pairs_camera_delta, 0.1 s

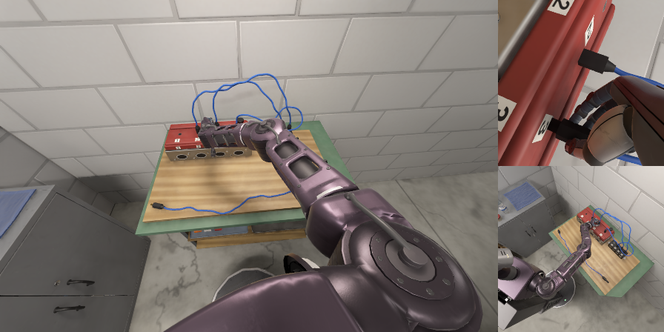R -151 -180 767, 43 -32 85, -88 -37 31, 14, tips 10 25 104, 19 51 105, 1 53 105, -8 36 47, -19 35 43. Base. Head -25 52. Camera 645, 0 -61 -79

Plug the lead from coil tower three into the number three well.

position x=+3 y=+10 z=+15 rotation rx=-0.8 ry=+0.2 rz=-0.1 grip=-14 thumb thumb_x=+6 thumb_y=+33 thumb_z=-16 index index_x=-2 index_y=-16 index_z=-7 middle middle_x=+4 middle_y=-17 middle_z=-9 ring ring_x=+0 ring_y=-1 ring_z=+0 little little_x=+0 little_y=-1 little_z=+0 | base forward=+0 left=+0 turn_left=+0.0
